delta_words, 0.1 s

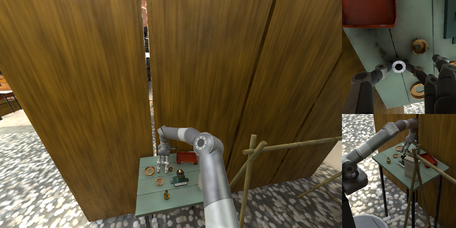R -51 745 690, 0 100 -4, -12 -4 -99, 35, tips 0 -31 176, 30 94 176, 0 28 179, -30 94 177. Base. Camera 776, 0 42 91, 100 0 0

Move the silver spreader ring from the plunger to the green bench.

R right 1 up 14 near 2 cw 1 open 7t500495500i500504498m500505500r500504498 B500500500
